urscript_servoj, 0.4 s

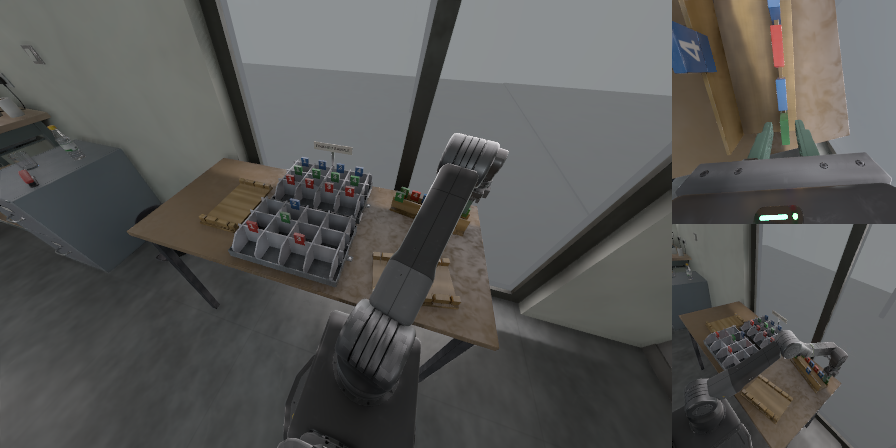R joints 16 69 34 0 76 -95, 741 -255 66, 0 1 -100, 98 -19 0, 31. Torso joints 448. Base. Head 19 46. Camera -91 25 691, 65 23 -72, 33 -95 0
servoj([0.2707, 1.2118, 0.6008, 0.0077, 1.3283, -1.6513])
rq_move(182)
set_torso([0.448])
set_base([0.000, 0.000, 0.0000])
set_head([0.3323, 0.8030])

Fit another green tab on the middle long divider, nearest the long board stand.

servoj([0.2711, 1.2253, 0.6102, 0.0076, 1.3039, -1.6518])
set_head([0.3311, 0.8028])
